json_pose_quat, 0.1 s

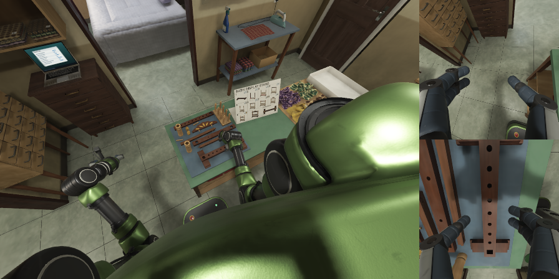R 464 -324 114, 1 -3 -100, -99 -11 -1, 67, tips 0 -43 145, 12 42 146, -12 42 146. L 524 316 387, 65 33 -68, 16 -94 -30, 67, tips 0 42 146, 12 -42 147, -12 -42 147. Base. Head -26 61. Camera 91 -29 1033, 43 -21 -88, -43 -90 0
{"right": {"position": [0.464, -0.324, 0.114], "rotation": [0.008, 0.745, -0.667, 0.015], "gripper": 0.067, "thumb": [0.000, -0.043, 0.145], "index": [0.012, 0.042, 0.146], "middle": [-0.012, 0.042, 0.146]}, "left": {"position": [0.524, 0.316, 0.387], "rotation": [0.170, -0.917, -0.020, -0.360], "gripper": 0.067, "thumb": [0.000, 0.042, 0.146], "index": [0.012, -0.042, 0.147], "middle": [-0.012, -0.042, 0.147]}, "base": [0.000, 0.000, 0.000], "head": [-0.449, 1.067]}

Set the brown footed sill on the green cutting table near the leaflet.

{"right": {"position": [0.463, -0.324, 0.089], "rotation": [0.000, 0.718, -0.696, -0.002], "thumb": [0.000, -0.044, 0.146], "index": [0.012, 0.041, 0.147], "middle": [-0.012, 0.041, 0.147]}, "left": {"gripper": 0.068, "thumb": [0.000, 0.043, 0.146]}, "head": [-0.447, 1.067]}
